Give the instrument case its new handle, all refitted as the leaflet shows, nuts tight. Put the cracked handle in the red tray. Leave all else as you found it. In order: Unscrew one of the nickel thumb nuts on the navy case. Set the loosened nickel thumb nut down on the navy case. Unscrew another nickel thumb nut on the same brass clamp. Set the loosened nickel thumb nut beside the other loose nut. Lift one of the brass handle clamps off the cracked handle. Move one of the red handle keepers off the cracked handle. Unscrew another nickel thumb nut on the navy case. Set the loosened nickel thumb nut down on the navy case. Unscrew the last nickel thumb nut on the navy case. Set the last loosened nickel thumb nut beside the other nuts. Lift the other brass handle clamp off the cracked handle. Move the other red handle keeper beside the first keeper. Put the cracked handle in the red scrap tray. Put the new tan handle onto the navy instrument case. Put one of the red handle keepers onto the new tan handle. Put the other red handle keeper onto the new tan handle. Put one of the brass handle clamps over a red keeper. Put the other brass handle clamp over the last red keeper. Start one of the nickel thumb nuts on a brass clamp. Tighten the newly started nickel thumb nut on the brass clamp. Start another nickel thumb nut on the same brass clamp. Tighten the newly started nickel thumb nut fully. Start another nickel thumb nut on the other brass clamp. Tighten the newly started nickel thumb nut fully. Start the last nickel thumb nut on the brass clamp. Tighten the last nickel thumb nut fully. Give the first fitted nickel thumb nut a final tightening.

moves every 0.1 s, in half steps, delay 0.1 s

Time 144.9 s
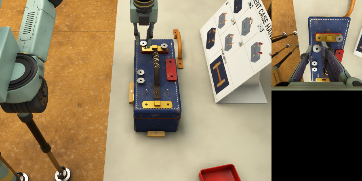C551 R503653432500600501599500489022e422621460

R491504481500610500500e499508504
R493514481500600500500e496500501
R494526486500582500500e495508503
R496534493500554500500e496518507
R499534496498526499500
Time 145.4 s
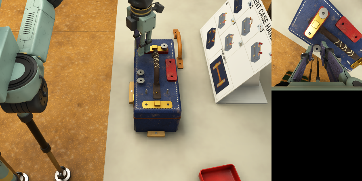C551 R501657428500600500555500417022e421622460

R501520498
R498506499500502500500
hold
hold
R500512500
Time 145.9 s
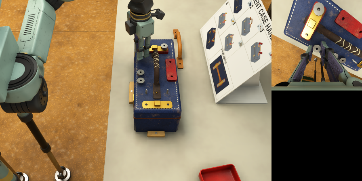C551 R501660427500600500549500413022e421625461

R500522500
R500520500
R500512500
hold
hold
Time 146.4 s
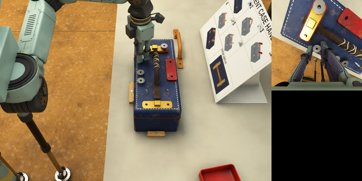C551 R501664427500600500550500413022e421627462

R500502500500500500510
hold
hold
hold
R501498498
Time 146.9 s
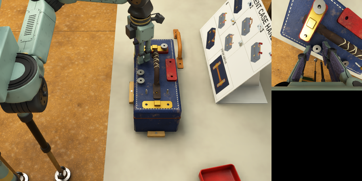C551 R501664427500600500550500413033e421627462

R501492498
R500480500
R501458502500502500500
R505438504500506500500
R516430509500514500500
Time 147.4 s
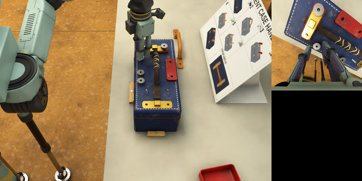C551 R501658428500600500549500413033e421625461

R531436516500526500500
R549452523500540500500e544476484
R560472531502552501500e548476481
R563494534502556501500e550496488
R563512534501554498500
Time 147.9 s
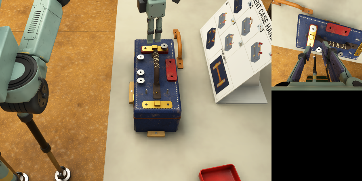C551 R512645433500600500517500402033e430618457

R554534529501544498500e538522499
R538550520502532499500e515508498
R520548510501518498500e499504502
R507536504501508498500
R501520502
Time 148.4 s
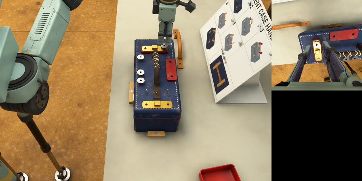C551 R522654439500600500487500401033e438621456

hold
hold
hold
R500508500
R501516498
R500524500
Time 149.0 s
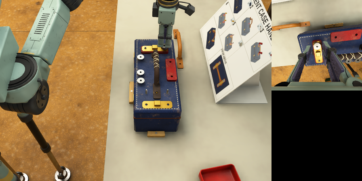C551 R522657439500600500486500401033e438622457

R500526500
R500520500
R500512500
hold
R500502500
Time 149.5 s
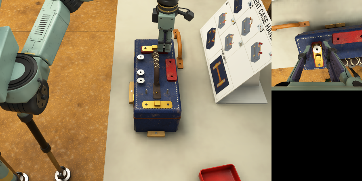C551 R522662439500600500486500401033e437625458

R500500500500500500478
hold
hold
hold
hold
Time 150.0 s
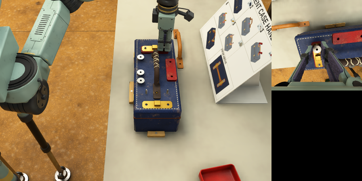C551 R522662439500600500486500401023e437625458

hold
hold
hold
R500500500500494500500
R500500500500470500500
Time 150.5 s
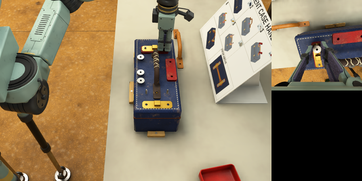C551 R522662439500600500487500401022e437625458

R500500500500442500500
R500500500500416500500
R500500500500402500500
R500500500500404500500
R500500500500428500510
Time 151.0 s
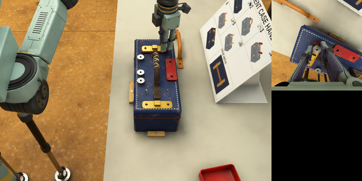C551 R522662439500600500551500414022e436620457

R500500500500486500508
R500500500500544500500
R500500500500584500500
R500500500500600500500
R500500500500592500500
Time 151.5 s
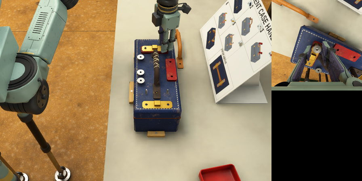C551 R522662439500600500531500405030e436620457

R502500501500570500487
R500500500500514500500
R500500500500456500500
R500500500500416500500
R498500499499402502500
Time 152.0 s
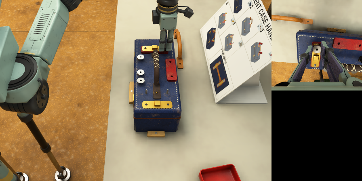C551 R522662439501600500517500401023e436623458

R498500499499408502500
R500500500500428500510
R500500500500484500507
R500500500500544500500
R500502500500584500500
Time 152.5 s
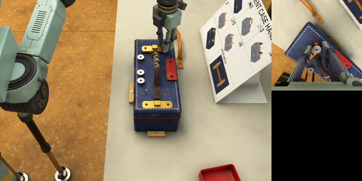C551 R522662439500600500562500421030e435618456

R500500500500600500500
R500500500500594500500
R502500501500572500488
R500500500500516500500
R500500500502458501500
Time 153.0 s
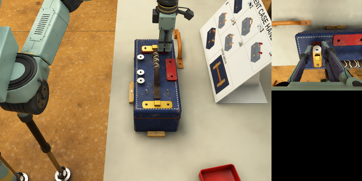C551 R522662439500600499493499400024e437624458

R500500500502416501500
R500500500500400500500
R500500500500406500494
R500500500500430500510
R500500500500486500507
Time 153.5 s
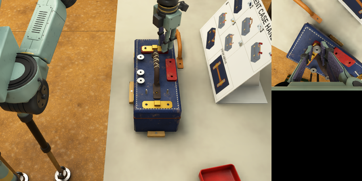C551 R522662439500600500562500422023e435618456

R500500500500542500500
R500500500500582500500
R500500500500600500500
R500500500500594500500
R502500501500572500488
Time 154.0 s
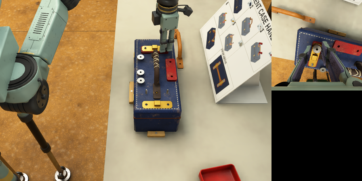C551 R522662439500600500514500401030e436621457

R500500500500514500500
R500500500500458500500e498498499
R498500499500416500500
R498500499500400500500
R498500499500406500494
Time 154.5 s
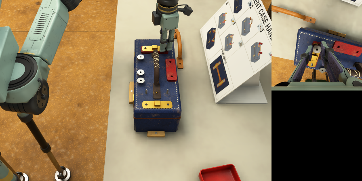C551 R522662439500600500534500406023e436622458

R500500500500428500510
R500500500499484502507
R500500500499542502500
R500500500500582500500
R502500501501600498500
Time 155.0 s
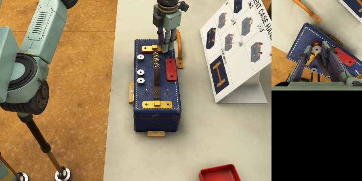C551 R522662439500600500549500413030e436620457

R500500500500594500500
R500502500500570500488
R500500500500514500500
R500500500500458500500
R500500500500416500500
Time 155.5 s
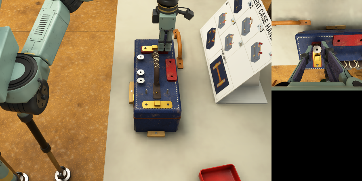C551 R522662439500600500501500400023e437625458

R500500500500400500500
R500500500500406500494
R500500500500428500510
R500500500500484500507
R500500500502542501500
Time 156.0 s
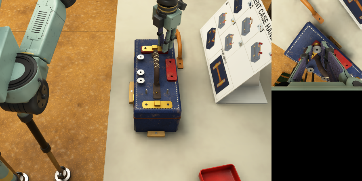C551 R522662439500600500567500426025e435618456

R500500500500582500500
R502500501500600500500
R502500501500594500500
R500500500500576500500
R500500500500544500500
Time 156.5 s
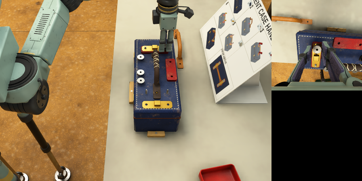C551 R522662439500600500499500400030e437624458

hold
R500500500500502500500
hold
R500500500500494500488
R500500500500470500500
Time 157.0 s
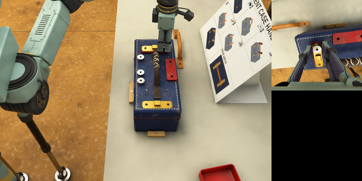C551 R522662439500600500487500401030e437625458

R500500500500442500500
R498500499500416500500
R498500499500400500500
R498500499499408502494
R500500500499430502510
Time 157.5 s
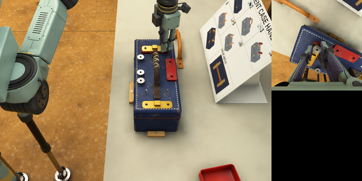C551 R522662439501600500551500414023e435620457

R500500500500486500507
R500500500500542500500
R500500500500582500500
R500500500500600500500
R500500500500594500500
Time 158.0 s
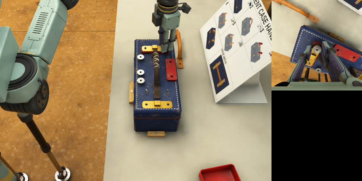C551 R522662439500600500531500405030e436620457

R502500501502570501488
R500500500500514500500
R500500500500458500500
R500500500500416500500
R500500500500400500500
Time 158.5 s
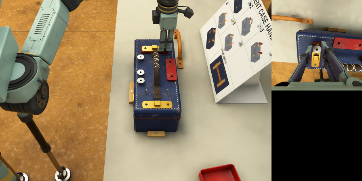C551 R522662439500600500516500401023e437623458

R500500500500406500494e493480494
R500500500500430500510
R500500500500484500507
R500500500502544501500
R500500500500584500500
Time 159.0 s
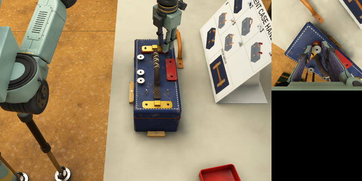C551 R522662439500600500561500421030e435619456

R500502500500600500500
R502500501500592500500
R501500498500572500488
R500500500500516500500
R499500502500456500500
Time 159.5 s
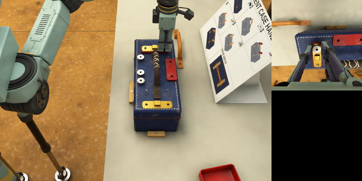C551 R522662439500600500493500400024e437625458

R500500500500416500500
R500500500500398500500
R500500500500408500494
R500500500500428500510
R500500500500486500507
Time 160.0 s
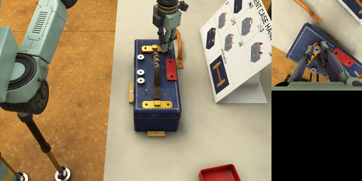C551 R522662439500600500562500422023e435619457

R500500500500542500500
R500500500500584500500
R500500500500600500500
R500500500500596500500
R502502501500572500488
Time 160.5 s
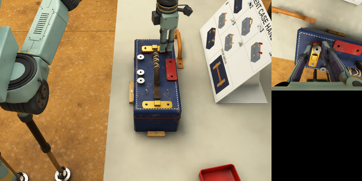C551 R522662439500600500513500401030e436622458

R500500500502512501500
R500500500502456501500
R500500500500418500500
R500500500500402500500
R500500500500408500494
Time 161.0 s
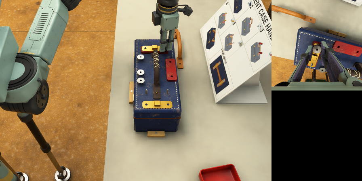C551 R522662439500600500534500406023e436622457

R500500500500430500510
R500500500500486500507
R500500500500542500500
R500500500500582500500
R500500500500600500500
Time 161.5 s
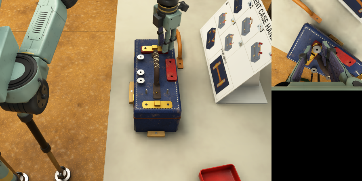C551 R522662439500600500549500413030e435619457

R500500500500594500500
R502500501500570500488
R500500500500516500500
R500500500500456500500
R500500500500416500500e493484496
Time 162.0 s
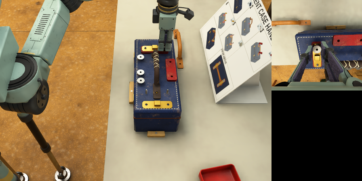C551 R522662439500600500501500400023e437624458

R500500500500400500500
R500500500500406500494
R500500500500428500510
R500500500500484500507
R500500500500542500500
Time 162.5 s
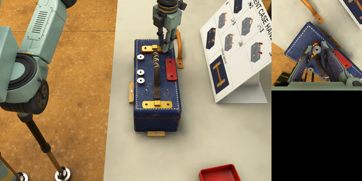C551 R522662439500600500567500426026e435619456

R500500500500584500500
R500502500500602500500
R502500501500594500500
R500500500500570500488
R500500500500514500500
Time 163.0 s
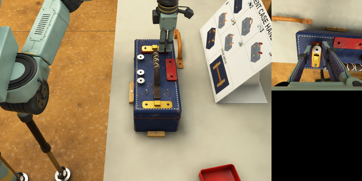C551 R522662439500600500499500400029e437624458

R500500500502456501500
R500500500502416501500
R500500500500400500500
R500500500500404500494
R500500500500428500510
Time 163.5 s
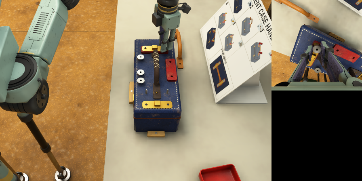C551 R522662439500600500551500414023e436621457

R500500500500484500507
R500500500500544500500
R500500500500584500500
R502500501500600500500
R502500501501592498500
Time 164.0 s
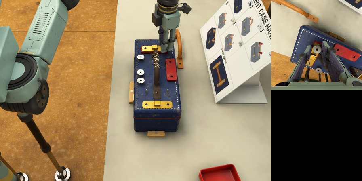C551 R522662439500600500532500405030e436621457

R500502500500576500500
R500500500500542500500
R500500500500516500500
hold
hold
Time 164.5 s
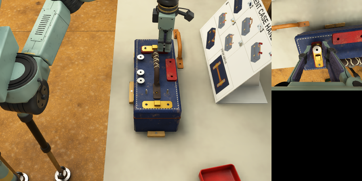C551 R522662439500600500486500401030e438625458

R500500500500468500488
R500500500500436500500
R500500500500414500500
R500500500500400500500
R499500502500406500500e493480494
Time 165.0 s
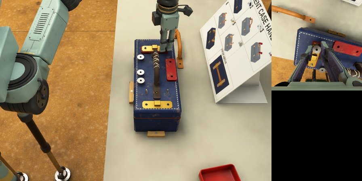C551 R522662439500600500534500406023e436622458

R499500502500428500507
R499496502500478500500
R499494502502530501500
R500492500500574500500
R501494498500598500500
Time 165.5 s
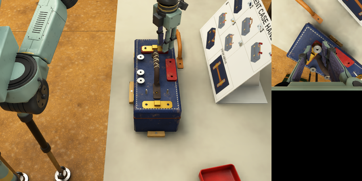C551 R522661439500600500554500416030e436619457

R501496498500606500500
R500498500500612500500
R502500501500610500500e504506501
R502500501500612500500
R500498500500610500500e500502500
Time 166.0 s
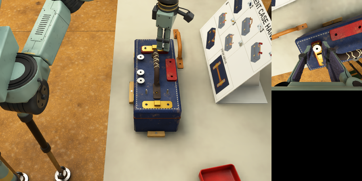C551 R522661439500600500459500409030e438625458

R500500500500612500500e497492497
R500500500500612500500
R501500498500612500500e500500500
R501502498500608500500e498496499
R500500500500610500500
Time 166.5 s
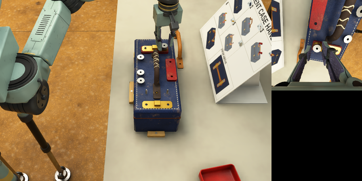C551 R522661439500600500401500489030e438625458

R500500500500610500500e498498499
R501500498500610500500e496494499
R498498499500610500500e502502501
R500500500500612500500e498498499
R500502500500610500500
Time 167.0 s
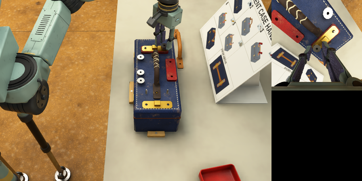C551 R522660438500600500439500579030e438625458

R498500499500606500500
R500500500500588500500
R500500500500564500488
R501500498500534500500
hold
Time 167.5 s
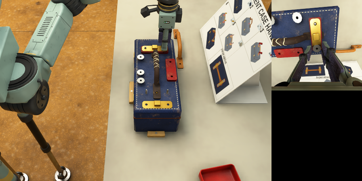C551 R522660438500600500511500599026e439629459

R501500498500502500500
hold
R500500500500500500494
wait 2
R500500500500466500500e494488498
R500500500500430500500
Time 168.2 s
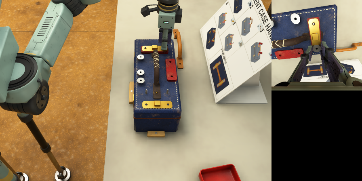C551 R522660438500600500514500599023e439629459

R500500500500408500500
R501500498500396500500
R500500500500388500500e490468491
R500500500500390500500
R500500500500388500500
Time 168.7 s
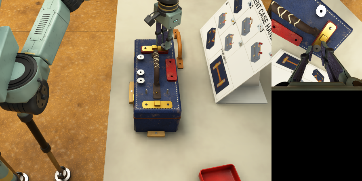C551 R522660438500600500437500577023e437623458

R500500500500388500500
R500500500500390500500
R500500500500390500500e497488495
R502500501500388500500e498498499
R502500501500388500500e501506502
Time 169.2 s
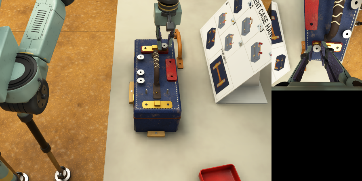C551 R522660439500600500401500485023e435616455

R502500501500386500500
R500500500500390500500e499504502
R500500500500390500500
R500500500500390500500e499506502
R500500500500388500500e499502502
